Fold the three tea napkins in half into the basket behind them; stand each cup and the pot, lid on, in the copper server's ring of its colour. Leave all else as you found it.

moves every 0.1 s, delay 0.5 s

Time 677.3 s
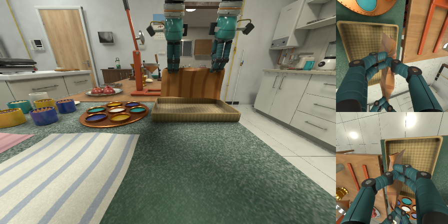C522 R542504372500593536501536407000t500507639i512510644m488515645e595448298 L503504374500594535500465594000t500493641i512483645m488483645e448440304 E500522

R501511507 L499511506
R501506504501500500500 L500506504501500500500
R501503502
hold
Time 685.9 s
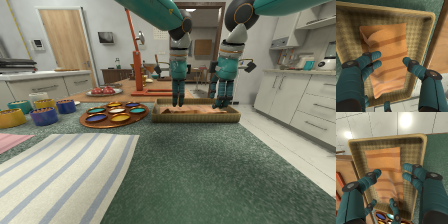C523 R540529350500595530501530405045t500468645i512531646m488531647e601455292 L506533363500598519500481598045t500532645i512469646m488469647e453457304 E500522

R499495500499500500500 L484501489
R499495500498500500500 L484500488499500500500
R499495500 L485500487
R499495500499500500500 L488500490
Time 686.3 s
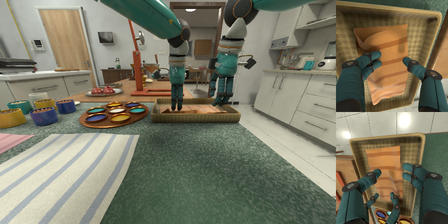C523 R539526349500596528501528404045t500468645i512531646m488531647e600454292 L503536362500598518500482598045t500532645i512469646m488469647e449456304 E500522

R499495500498500500500 L493498494
R499495500 L497492497
R499495500499500500500 L499485499
R500496499499500500500 L500482499
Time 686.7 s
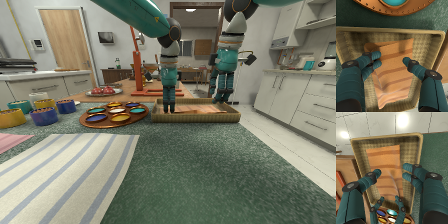C522 R541526352500597525501525403045t500468645i512531646m488531647e601455296 L498538360500598517500483598045t500532645i512469646m488469647e441454307 E500522

R500497499499500500500 L501482499
R500497500499500500500 L501483499
R499497501499500500500 L501484499
R499498500 L501485499
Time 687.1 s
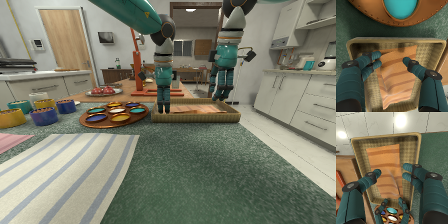C522 R540524352500597523501523403045t500468645i512531646m488531647e601454296 L495536358500598517500483598045t500532645i512469646m488469647e438451307 E500522

L500488499
R500499500 L500492499
L501495500
R500500500499500500500 L501497500
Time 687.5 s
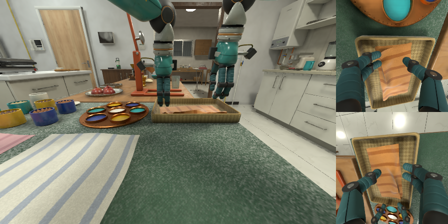C522 R540522352500598522501522402045t500468645i512531646m488531647e600454296 L495528357500598517500483598045t500532645i512469646m488469647e438447306 E500522

L500499500
hold
hold
R498500498 L498500498m500501499
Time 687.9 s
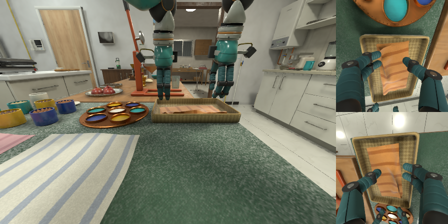C522 R540521352500598521501521402045t500468645i512531646m488531647e600453296 L495523357500599517500483599045t500532645i512469646m488469647e437445305 E500522

R495500496t500505499i500497500m500496499 L495500496t500496500i500503500m500505499e496495499
R491500494t500502500i500498500m500498500 L491500493t500498500i500502500m500501499e491494498
R486500491499500500500t500507498i500495499m500495499 L486500490499500500500t500494499i500505499m500505499e485495498
R481500486498500500500t500499500i500499500m500500501e494498503 L480500485498500500500t500501500i500501500m500499500e479493495
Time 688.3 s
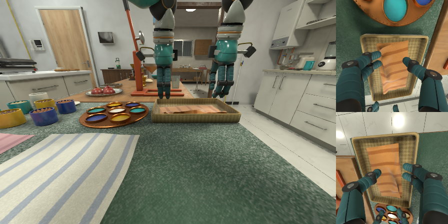C522 R540521352500598521501521402045t500468645i512531646m488531647e600453296 L496523357500599517500483599045t500532645i512469646m488469647e437445305 E500522

R476501483497500500500e487496507 L476501481498500500500t500501500e475491494
R471501479497500500500t500497501 L471501477497500500500i500498501e469492491
R467499476497500500500m500501500 L467499475497500500500e466490488
R465502473497500500500 L464502471497500500500
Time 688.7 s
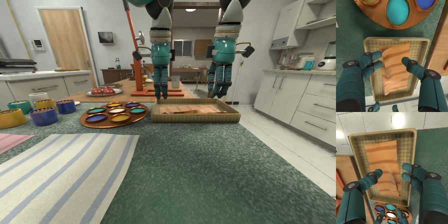C523 R534520346500598520501520402040t500471645i512529646m488528646e596452294 L490521351500599517500483599040t500529645i512471646m488472646e431441301 E500522

R463503472497500500500i500501500 L464501470497500500500
R463503471496500500500 L464501469496500500500
R464503470496500500500 L464501469
R465504470497500500500 L464502469497500500500
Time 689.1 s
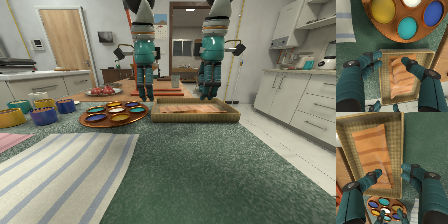C523 R522520337500599516501516401041t500470645i512528646m488529647e590450297 L478522341500599513500487599041t500530645i512471647m488472646e418437297 E500522

R465504469497500501500e470500507 L464502468496500500500
R466505469497500501500e470500506 L465504468e469499475
R467507469497500500500e469503505 L466506468497500501500
R467509469497500500500e466504504 L467508468497500501500
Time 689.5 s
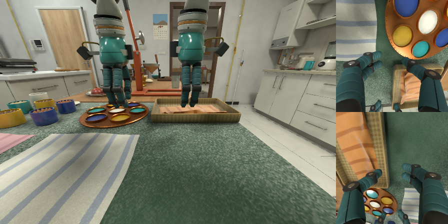C522 R508523327500599511501511401042t500470645i512529646m488529647e580452305 L464524330500600510500490600041t500530645i512471647m488472646e403436292 E500522

R468512469497500500500 L467511468497499500500
R469511469497500501500 L468511469498500500500
R472512470 L471513470497500500500
R476512474498500500500 L475512474
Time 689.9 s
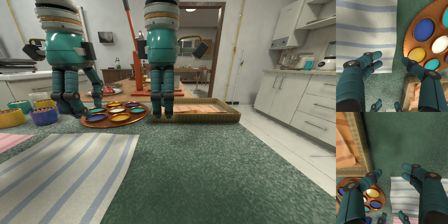C522 R493525313500600507500507400042t500470645i512529646m488529647e567453307 L448525316500600506500494600041t500530645i512471647m488472646e388436280 E500522

R479511478498500500500 L479511478
R484508483 L483509482499500500500
R488506486499500500500 L488507486
R492505491 L492505490499500501500
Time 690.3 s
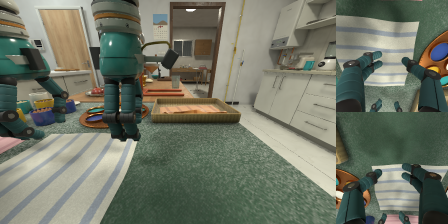C522 R480530299500600503500503400042t500470645i512529646m488529647e553456308 L434530302500600502499498600041t500530645i512471647m488472646e376440267 E500522

R495503495 L495503495
R498501498 L498501498
hold
hold
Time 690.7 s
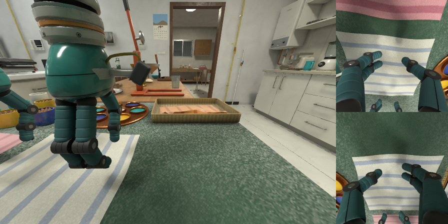C522 R473534291501600501500501400042t500470645i512529646m488529647e544459307 L426535294501600501499499600041t500530645i512471647m488472646e370444257 E500522

hold
R500507500 L500506500
R500513500 L500512499
R501516500 L500515499
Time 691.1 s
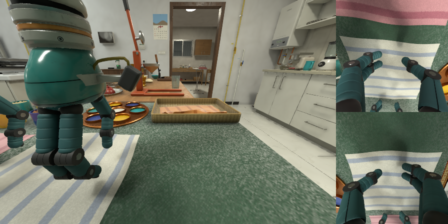C522 R471535290501600501500501400042t500470645i512529646m488529647e542460307 L425535292500600500499500600041t500530645i512471647m488472646e369444255 E500522

R501514501 L500514499e502500507
R501510500 L500510499
R500506500 L500505500500500499500
R500505500 L500504500
R500504500 L500504500
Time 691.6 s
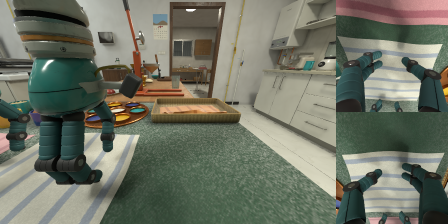C523 R470537286501600500500500400042t500470645i512529646m488529647e540462304 L423537289500600500499500600041t500530645i512471647m488472646e368444254 E500522

hold
R500503501500500500500 L500503500500500500500
Ri500501501
Rm500501501
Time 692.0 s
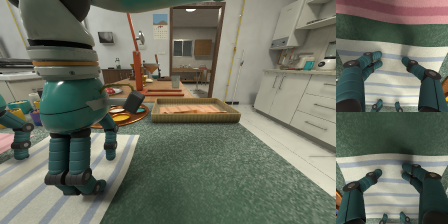C523 R470541286501600500500500400042t500470645i512529646m488529647e540464304 L423541288500600500499500600041t500530645i512471647m488472646e368444256 E500522

Rt500504500i500497501m500497501 Lt500497501i500503501m500503501
Ri500496500m500496500 Lt500496501i500504501m500504501
Rt500505500i500496500m500496500 Lm500504500
Rt500505500i500495500m500495500 Lt500494500i500505500m500506500
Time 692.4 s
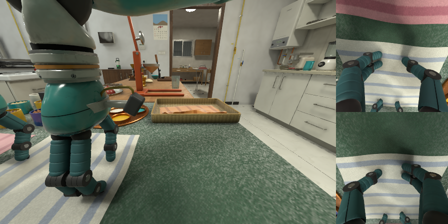C523 R470542286500600500500500400041t500470645i512529646m488528646e540464304 L423541288500600499499501600041t500530645i512471646m488472646e368444256 E500522

Rt500504500 Lt500498499i500506499m500506499
Rt500504500 Li500501500m500505500
R500503503501500500500t500504500i500495500m500495500 Lm500505500
R500503503t500504500 Lm500505500
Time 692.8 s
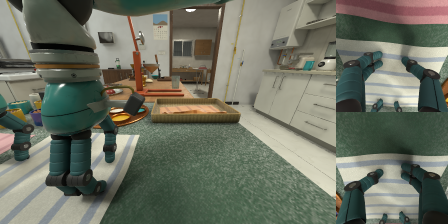C523 R470542286500600499500499400036t500474645i512527646m488527646e540464304 L423541288500600500499500600040t500529646i512472647m488473647e368444256 E500522

Rt500504500i500495500m500495500 Lm500505500
Rt500504500i500499500m500494500 Lm500506500
Rt500504500m500499500 Lt500493498i500505499m500506498
Rt500505500 Lt500479493i500515496m500516494
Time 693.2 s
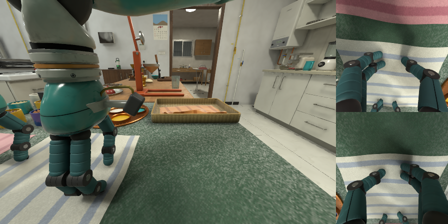C523 R470541286500600499501499400030t500479645i512526647m488526647e540464304 L423541288500600500499500600036t500529646i512472646m488479647e368444256 E500522

Rt500504500 Lt500469486i500524491m500525489
Rt500504500i500499500 Lt500471486i500527491m500523490
Rt500504500m500499500 Lt500481491i500520493m500517493
Rt500504500i500499500 Lt500489496i500512497m500514495
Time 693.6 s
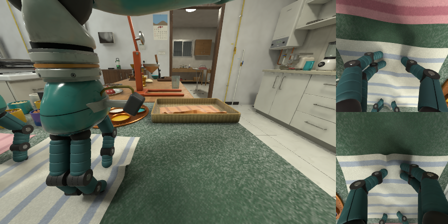C523 R470541286500600499501499400025t500483645i512525647m488525647e540464304 L423541288500600499500501600033t500527645i512474646m488480647e368444256 E500522

Rt500504500 Lt500513510i500492507m500493506
Rt500505500 Lt500512509i500493506m500494506
Rm500499500 Lt500508507i500496504m500497504
R500500500500500500500t500505500 Lt500501503i500499503m500500502
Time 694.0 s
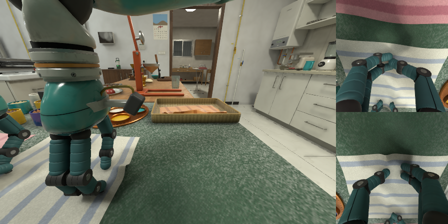C523 R470541286500600499501499400021t500488645i512527647m488526647e540464304 L423542288500600500499500600000t500501635i512495640m488499640e368444256 E500522

Rt500505500i500499500 Lt500499502i500501502m500502502
Rt500501500i500499500 Lt500498501i500502501m500503501
Rt500503498i500496499m500496499 Lt500497501i500503501
Rm500495499 Lt500496500i500504500m500503500
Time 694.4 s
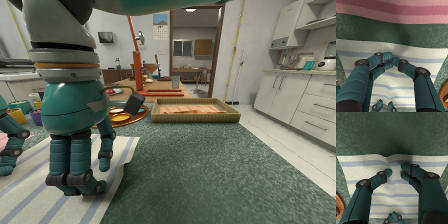C523 R470541286500600499501499400016t500493645i512527647m488527647e540464304 L423542288500600500499500600000t500509644i512492645m488496645e368444256 E500522

Rt500511494i500489497m500489497 Lt500495500i500505500
Rt500521487i500481494m500481494 Lt500494497i500505498m500505498
R500499501t500498502i500499501m500499501 L499502500t500481490i500515493m500515492
R500496501t500494503i500501501 L499500501t500471480i500524486m500524485
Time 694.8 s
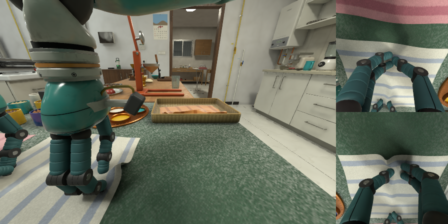C523 R470541286500600499501499400011t500497645i512525647m488525647e540464304 L423541288500600500500500600000t500508646i512493647m488497647e368444256 E500522

R500491501t500505497i500492498m500492498 L500493501t500470478i500524485m500526483
R500485501t500520486i500481492m500480492 L500486501t500472479i500523486m500525484
R500479502t500526481i500477490m500476489 L499479502t500476482i500520488
R500474503t500498501i500499500m500499500 L499474502t500480485m500516490
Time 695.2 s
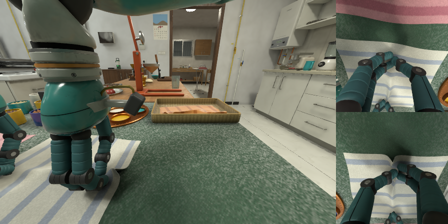C523 R470541286500600499501499400000t500505641i512517645m488517645e540464304 L423541288500600500499500600000t500504645i512497646m488499647e368444256 E500522

R500471503t500508495i500491497m500490496 L499471502i500514491m500514491
R501470503t500519486i500482492m500480491 L499470503t500512506i500491505m500486506
R501470502t500522483i500479490m500478489 L499470503t500514507i500490505
R501470502e501480497 L499470503
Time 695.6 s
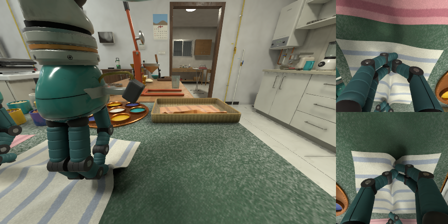C523 R470535287500600499501499400000t500506641i512513644m488513645e541460304 L423535289500600500499500600000t500493639i512506641m488510641e367443252 E500522

R500470504t500517486i500486493m500477489 L500471503i500493503
R500470504501500500500t500515489i500486494m500487494 L500471502500500501500t500512505i500493503
R500473503m500491496 L499473502
R500477502i500485494m500490496 L499477502t500513505i500492503m500490504
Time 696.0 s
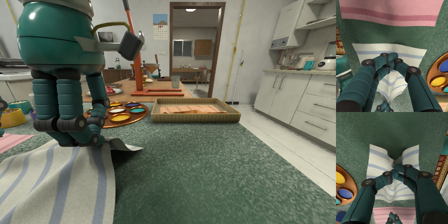C522 R472523291500600499501499400000t500510639i512506642m488514645e545455307 L425524293501600500499500600000t500494640i512502644m488505643e368443250 E500522

R501483501t500510490i500484493m500489495 L500483502
R500489501m500488494 L500490501m500489504
R500495501 L500495500t500513505
Rt500510491i500487494m500490495 Li500491504
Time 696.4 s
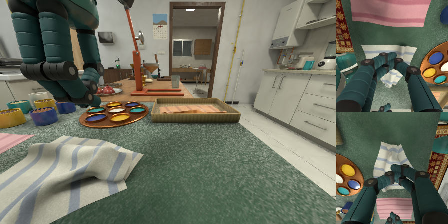C522 R472510292500600500501500400000t500513638i512506642m488501641e545447306 L424511294500600500499500600000t500494640i512502644m488505643e367442247 E500522

R500500500t500505495i500492497m500495498 Lt500514505i500490504
Rt500500498i500497499m500500501 L500500501m500488505
Rt500495502i500502502m500504502 Lm500487505
Rt500490504i500507503m500509503 Lt500514506i500489505
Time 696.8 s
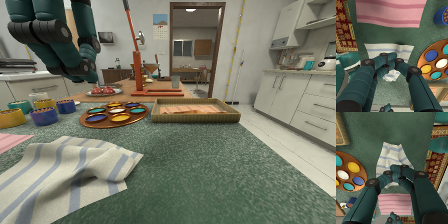C523 R470504290500600500501500400000t500512638i512504642m488500641e544443302 L423504291500600500499500600000t500495639i512502644m488505643e366439243 E500522

Rt500487506i500511505m500512505 Li500488505
hold
Rt500488505 Lt500515505
Ri500509503m500513505
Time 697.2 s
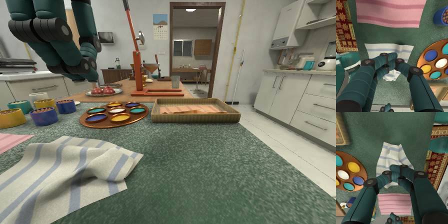C522 R472505293500600500501500400000t500509638i512503642m488500642e546445305 L424505294500600500499500600000t500495638i512503643m488506643e367441247 E500522

Rt500488505
Rt500488505m500515506 Lm500486506
Rt500487505i500510504
Lt500514505i500487506m500487506
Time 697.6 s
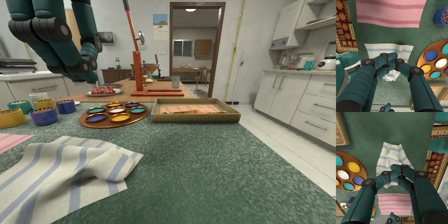C522 R472505293500600500501500400000t500507638i512506643m488500642e546445305 L424505294500600500499500600000t500496638i512504643m488506643e367441247 E500522

hold
Rt500488505m500517507 Li500487506
Rt500488505 Lt500513504i500487506
Rt500485506i500498501m500512509 Li500487506
Ri500496500m500512509 Lt500512504i500487506m500487506
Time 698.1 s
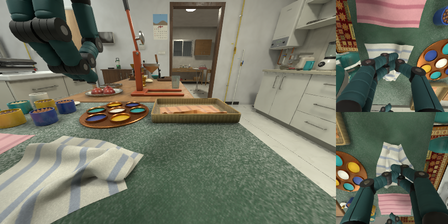C522 R472505293500600500501500400000t500506637i512506643m488498641e546445305 L424505294500600500499500600000t500497638i512505642m488507642e367441247 E500522

Rt500476506i500501500m500523509 Lt500511504m500486506
R501501501500501500500t500477505i500503499m500526508 L500501500t500518506i500478508m500477508
R502503503500503500500 L500502500t500533506i500468508m500467508
R503507507500505500500 L501504499t500542506i500455508m500453508
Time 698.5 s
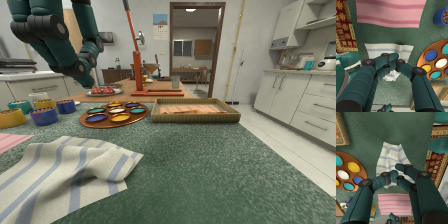C522 R472505293500600500501500400000t500504637i512515647m488496640e546445305 L424505294500600500499500600000t500498637i512506641m488508642e367441247 E500522

R505510510500507500500t500497501 L501506499t500542506m500455508
R506514513500510500500t500501501i500499500m500501499 L501508499t500535504i500466505m500463506
R507518515500511500500t500502501i500499500m500499499e506505502 L501510499t500512500i500484499m500483499
R508523515500512500500t500502501 L501511499t500504501i500493499m500492499
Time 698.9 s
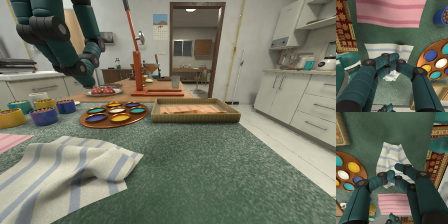C522 R472505293500600500500500400007t500487641i512515647m488508646e546445305 L424506294500600500499500600000t500499637i512507641m488508641e367441247 E500522

R507526515500512500500t500502501m500499499 L502511499i500497499m500497499
R507528514500510500500m500499499 L502511499t500499501
R506530511500508500500 L501511500t500498501
R504531508500506500500t500501501m500499500 L502511499m500501499
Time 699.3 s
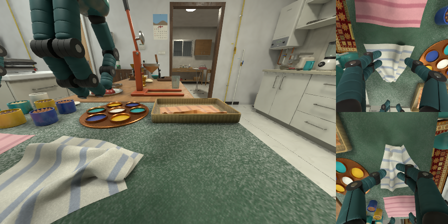C522 R475511298500600500487500401020t500480644i512516647m488518648e549448306 L425508294500600500499500600059t500541643i512465649m488465649e367441248 E500522

R503531506501504500500 L502511499t500498501i500501499
R502530503m500499500 L501510499e502498503
R502529501t500501500 L501510499
R501524501t500501500e499512501 L501508500
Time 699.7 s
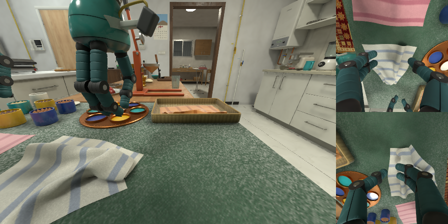C523 R476521301500600500471500404017t500482645i512515647m488517647e550453305 L424512290500600500499500600065t500543644i512461648m488460648e366440246 E500522

R500519501e498508500 L501507499
R500512500e499506500 L501505499t500499501m500501500
R500507500e500504500
R500504499e500502500 L500501500
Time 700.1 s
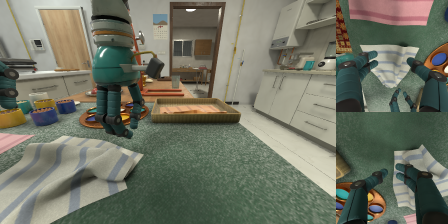C522 R479536306501600500466500406015t500483645i512515647m488516647e552463309 L426518293500600500499500600062t500541645i512462647m488461647e368441251 E500522

R500503500
hold
hold
R501502502
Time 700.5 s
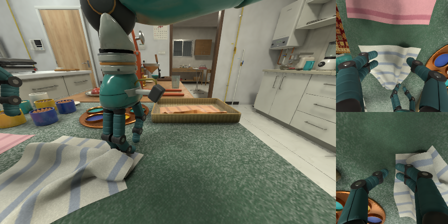C522 R479543307500600500466500406014t500484645i512515647m488516647e551465309 L427521293500600500499500600061t500540645i512462647m488462647e369442251 E500522

R501502504500499500500
R502503508500498500500
R503503512500498500500m500499500
R504503516501497499500m500497500
R504504519501497499500m500494499
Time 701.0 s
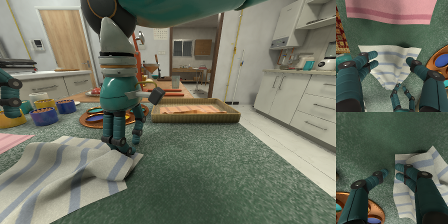C523 R477542303500600500467500406013t500484645i512514646m488515646e549464306 L425520290500600500499500600060t500539646i512462647m488462647e367440248 E500522

R504504520501497499500m500490498
R504504521501496499500m500487498
R504504520501496499500m500485497
R503504519501496499500m500484497
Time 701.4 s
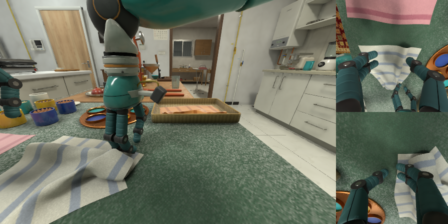C523 R478541306499600499470499405018t500484645i512516647m488521648e550464306 L425519290500600500499500600060t500539646i512462647m488462647e367440248 E500522

R502504519501496499500m500485496
R501504519501495499500m500486496
R501503518501495499500
R501502517501495499500m500495498
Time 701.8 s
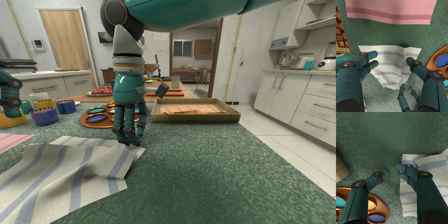C522 R480543317499600499476499403018t500484645i512515647m488522648e553467309 L426521293500600500499500600060t500539646i512462647m488462647e369442252 E500522

R501502514501496499500m500505502
R500502512501496500500i500498500m500508503
R500502509m500508502
R500503506501498500500i500497500e498498500
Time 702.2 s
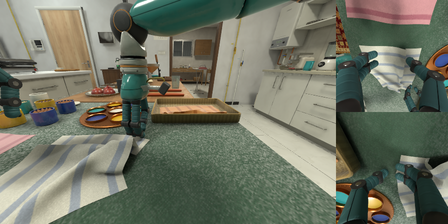C523 R479542321500600499483499401011t500484645i512516647m488509645e550466306 L425519290500600500499500600060t500539646i512462647m488462647e367440248 E500522

hold
Ri500496499
Ri500495499
hold
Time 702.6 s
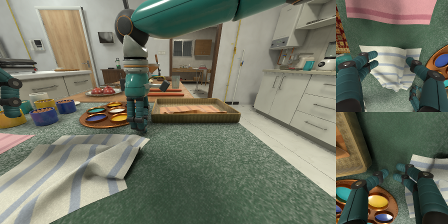C522 R480543329500600499489499401013t500484645i512517647m488512646e550469309 L426521293500600500499500600060t500539646i512462647m488462647e369442252 E500522

R501502501
R501499501i500500501
R500495500i500502501
R499487498500499500500
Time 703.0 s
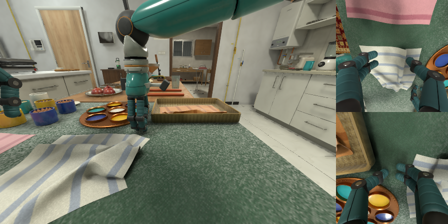C523 R478541327500600500491500400014t500484645i512517647m488515646e548466306 L425519290500600500499500600060t500539646i512462647m488462647e367440248 E500522

R499481496500498500500
R498481493500497500500
R497484488500496500500
R496487480500494500500
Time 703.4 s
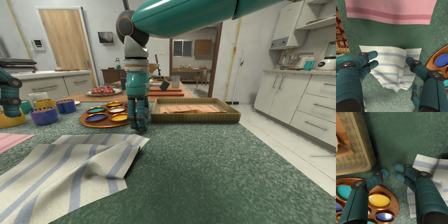C523 R479541327500600500491500400013t500484645i512513646m488515646e548466306 L425519290500600500499500600060t500539646i512462647m488462647e367440248 E500522

R495489472500492500500
R495492466500491500500e500490499
R495494464500491500500e498490499
R495496464499490500500e496494499
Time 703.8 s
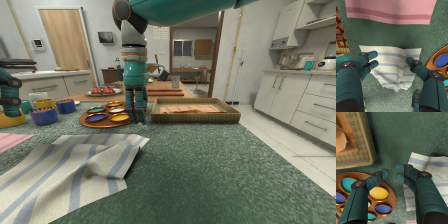C523 R478534324500600500494500400013t500484645i512514647m488515646e549461305 L425519290500600500499500600060t500539646i512462647m488462647e367440248 E500522

R494499464499490500500
R493500463500489500500
R493502462500488500500
R493503462499488500500
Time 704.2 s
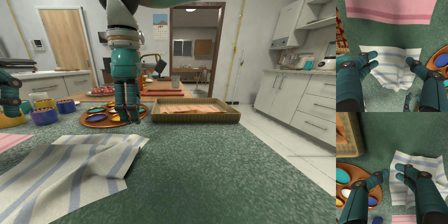C523 R476529311500600501506501400013t500484645i512514647m488515646e549457305 L425519290500600500499500600060t500539646i512462647m488462647e367440248 E500522

R493505464499488500500e486500498
R494506469500489500500
R495507477500491499500
R496512487500493500500
